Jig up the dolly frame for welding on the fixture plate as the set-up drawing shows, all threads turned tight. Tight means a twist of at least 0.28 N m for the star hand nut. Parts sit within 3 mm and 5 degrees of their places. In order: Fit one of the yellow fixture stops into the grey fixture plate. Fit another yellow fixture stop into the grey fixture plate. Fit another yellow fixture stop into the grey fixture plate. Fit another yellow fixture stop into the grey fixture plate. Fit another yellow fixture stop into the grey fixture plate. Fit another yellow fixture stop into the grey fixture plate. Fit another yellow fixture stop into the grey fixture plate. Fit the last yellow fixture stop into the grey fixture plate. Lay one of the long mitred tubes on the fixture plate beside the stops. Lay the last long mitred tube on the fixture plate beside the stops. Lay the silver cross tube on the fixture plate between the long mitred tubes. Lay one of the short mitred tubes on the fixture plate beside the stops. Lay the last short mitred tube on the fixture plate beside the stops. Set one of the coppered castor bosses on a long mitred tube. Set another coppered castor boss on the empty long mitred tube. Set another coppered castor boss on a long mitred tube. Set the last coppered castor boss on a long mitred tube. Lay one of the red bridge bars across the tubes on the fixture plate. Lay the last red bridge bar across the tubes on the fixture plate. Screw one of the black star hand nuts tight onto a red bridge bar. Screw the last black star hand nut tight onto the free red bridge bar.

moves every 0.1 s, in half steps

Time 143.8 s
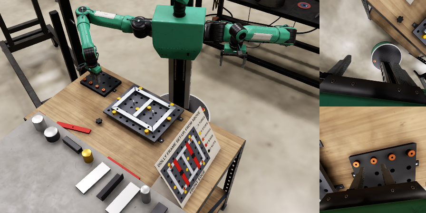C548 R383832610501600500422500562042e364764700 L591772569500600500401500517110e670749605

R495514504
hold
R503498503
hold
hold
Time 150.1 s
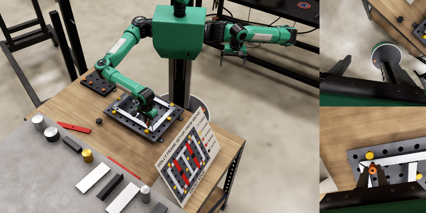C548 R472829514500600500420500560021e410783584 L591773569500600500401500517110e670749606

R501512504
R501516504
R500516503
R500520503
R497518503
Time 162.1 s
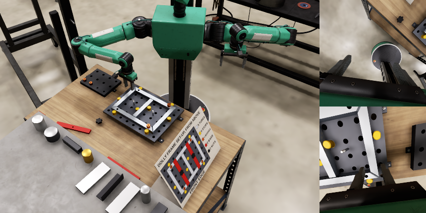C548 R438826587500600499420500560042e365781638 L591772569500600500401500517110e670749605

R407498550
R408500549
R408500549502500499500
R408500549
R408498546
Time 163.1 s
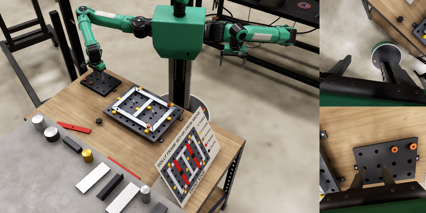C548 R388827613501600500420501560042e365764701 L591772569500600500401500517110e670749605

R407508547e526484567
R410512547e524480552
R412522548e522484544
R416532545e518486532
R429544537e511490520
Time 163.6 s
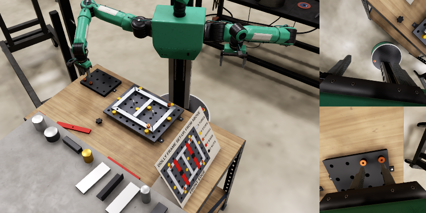C548 R363833625501600500420500560042e371760715 L591772569500600500401500517110e670749605

R456554522e501494502
R479554512e496502495
R494546505
R501532502
hold
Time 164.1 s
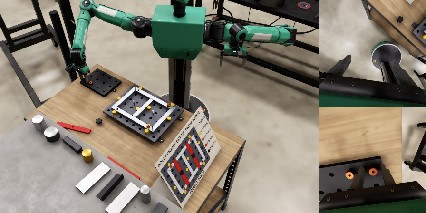C548 R359846627500600500420500560042e371759714 L591772569500600500401500517110e670749605

hold
hold
R501498502
hold
R504498502
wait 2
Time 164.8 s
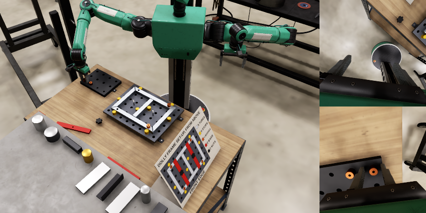C548 R359845627500600500420500560042e371759714 L591772569500600500401500517110e670749605

hold
R501498502500500500460
R501498502500500500460
R503498500500500500473
hold
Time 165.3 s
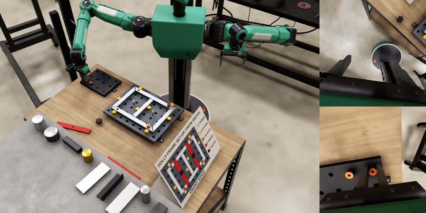C548 R359845628500600500420500560021e371759714 L590772569500600500401500517110e670749605

R504486499
R504464499
R514442489
R530430468
R547436449
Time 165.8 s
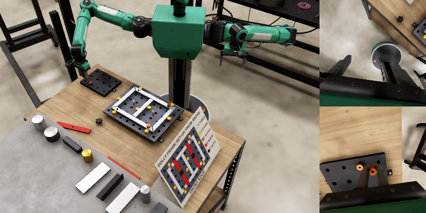C548 R363833623500600500420500560021e371759714 L591772570500600500401500517110e670749605

R557450434
R565466424
R566476423
R569482423
R568486425498500501500
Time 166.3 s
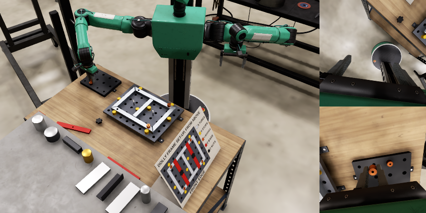C548 R381826602500600500420500560021e363765695 L591772569500600500401500517110e670749605

R569490423
R570494421
R570496421
R568496422
R566496423e506522387
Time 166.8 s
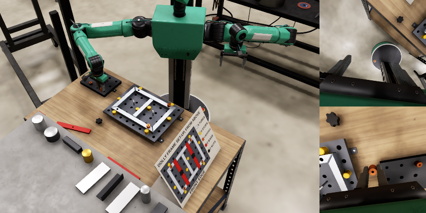C548 R399825580500600500420500560021e360775667 L591772569500600500401500517110e670749605

R568498422
R568498422
R568500425
R566502426
R565506427
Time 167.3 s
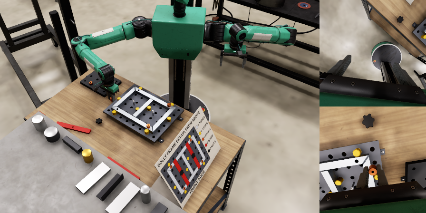C548 R417826559500600501420500560021e365780638 L591772569500600500401500517110e670749605

R553510439
R536516458
R519514479
R508506494
hold
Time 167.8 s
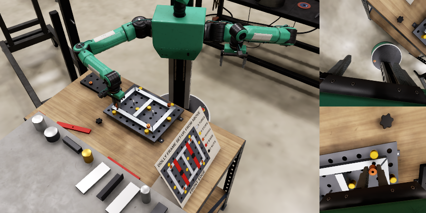C548 R425829550500600500420500560021e371783625 L591772569500600500401500517110e670749605

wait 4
R498498504
hold
hold
hold
R497504503
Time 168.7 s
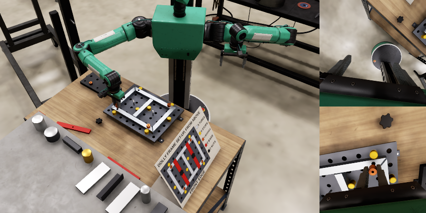C548 R424829550500600500420500560021e371783626 L591772569500600500401500517110e670749605

R494512502
R494516502
R497516503
R500518503
R500518503
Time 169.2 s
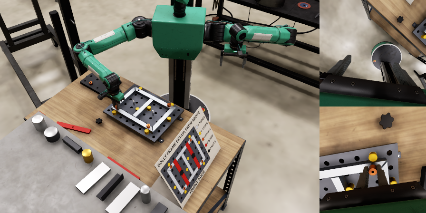C548 R423834550500600500420500560021e371784627 L591772569500600500401500517110e670749605

R500512503
hold
hold
R500500503500500500513
hold
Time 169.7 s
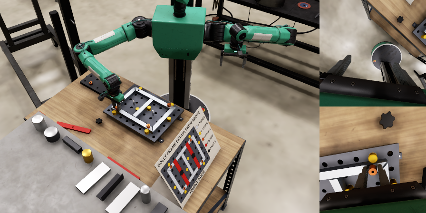C548 R423835550500600500420500560034e370785627 L591773569500600500401500517110e670749605

hold
hold
R500486503
R498466504
R487456518
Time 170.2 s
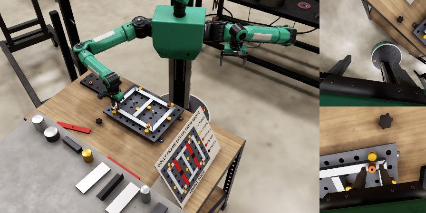C548 R423831551500600500420500560034e370784627 L591772569500600500401500517110e670749605

R467460545
R453472566500500500508
R447486574
R444496577
R439498580
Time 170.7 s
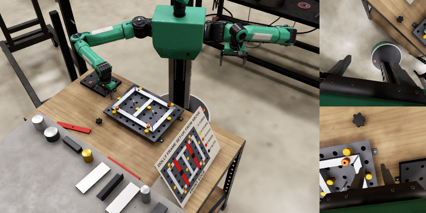C548 R409826569500600499420500560042e363779646 L591772569500600500401500517110e670749605

R439498580
R439498583
R440500582
R439500583
R440502582
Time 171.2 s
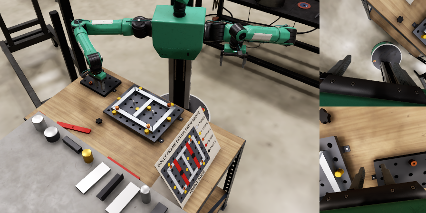C548 R393826591500600499420500560042e360772675 L591772569500600500401500517110e670749605

R440504582
R440510582
R442514581e522476590
R444522577e525478582
R445534572e526476574
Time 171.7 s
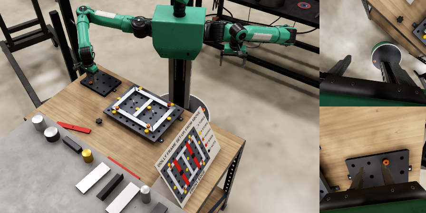C548 R376831612500600499420500560042e365764702 L591772569500600500401500517110e670749605

R455546562
R473552537
R490554516
R498546504
R501530502500500500500
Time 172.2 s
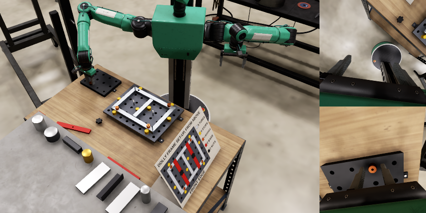C548 R371844619500600500420500560042e367761708 L591772569500600500401500517110e670749605

R501512502
hold
hold
R501498502
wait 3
R503498500
hold
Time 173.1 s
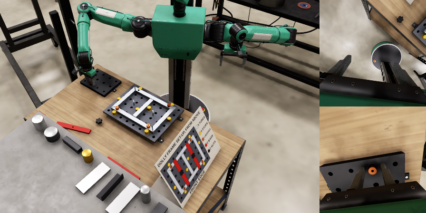C548 R371845619500600500420500560042e367761707 L591772569500600500401500517110e670749605

hold
hold
R501498502500500500460
R501498502500500500460
R501498502500500500461
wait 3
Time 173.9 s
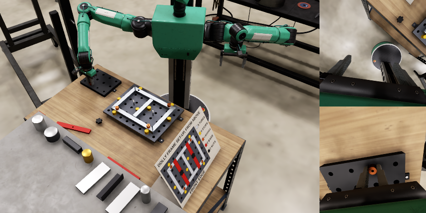C548 R371845619500600500420500560021e367761707 L591772569500600500401500517110e670749605

R501486502
R501464502
R514442499
R538430490
R565432481
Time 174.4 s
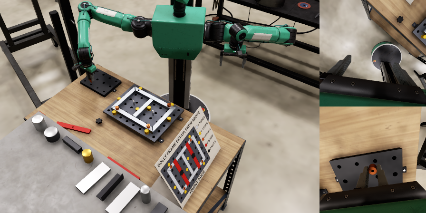C548 R375835618500600500420500560021e368760709 L591772569500600500401500517110e670749605

R582448475e485522466
R593464471
R599474469
R600482471
R599486469
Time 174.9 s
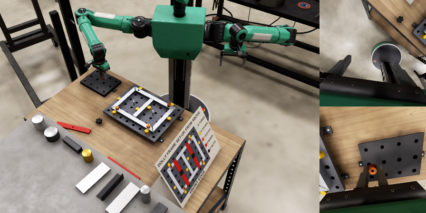C548 R399825609500600500420500560021e363766695 L591772569500600500401500517110e670749605

R600490468
R599494469
R599498469
R597498470e500530376
R595498472
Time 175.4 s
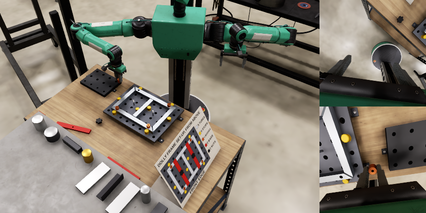C548 R426824600500600500420500560021e360775665 L591772569500600500401500517110e670749605

R594500470
R594504470
R591506473
R578510476
R554516484
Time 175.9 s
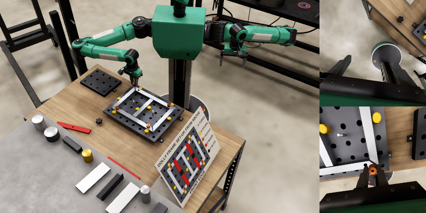C548 R450826592500600500420500560021e368783632 L591773569500600500401500517110e670749605

R528516493
R510508500
hold
R500498503
hold
